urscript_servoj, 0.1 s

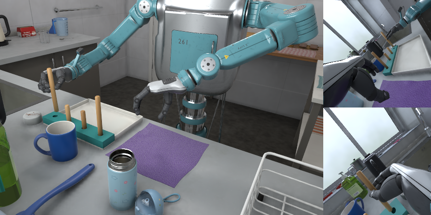R joints 6 46 -7 102 -7 -13 136, 582 -364 140, 75 64 -15, 65 -76 2, 10, tips 15 31 125, 21 56 125, 4 56 126. L joints 102 27 -118 93 59 -9 38, 558 -3 115, 17 -29 -94, -51 79 -34, 60, tips 15 -9 125, 21 -85 125, 4 -84 125. Torso joints 299. Base. Camera 1188 282 479, -83 -33 -45, -38 92 4
servoj([0.1035, 0.7953, -0.1179, 1.7746, -0.1216, -0.2198, 2.3751]) # right
rq_move(229) # right
set_thumb([0.015, 0.031, 0.125]) # right
set_index([0.021, 0.056, 0.125]) # right
set_middle([0.004, 0.056, 0.126]) # right
servoj([1.7807, 0.4741, -2.0633, 1.6168, 1.0313, -0.1505, 0.6580]) # left
rq_move(95) # left
set_thumb([0.015, -0.009, 0.125]) # left
set_index([0.021, -0.085, 0.125]) # left
set_middle([0.004, -0.084, 0.125]) # left
set_torso([0.299])
set_base([0.000, 0.000, 0.0000])

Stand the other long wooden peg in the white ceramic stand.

servoj([0.1169, 0.7274, -0.0897, 1.7420, -0.1379, -0.1935, 2.3745]) # right
rq_move(255) # right
set_thumb([0.016, 0.047, 0.120]) # right
set_index([0.020, 0.048, 0.122]) # right
set_middle([0.004, 0.052, 0.124]) # right
set_index([0.021, -0.084, 0.125]) # left
